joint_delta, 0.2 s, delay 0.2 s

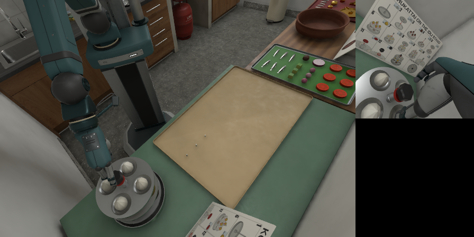R joints 1 33 99 8 -11, 686 0 245, 6 -11 -99, 99 13 4, 46, tips 16 5 126, 15 88 126, 6 43 74. Torso joints 731. Camera 932 201 705, -61 3 -79, 23 96 -14

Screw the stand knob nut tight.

R490499520441352484t500512498i500489500m500500500
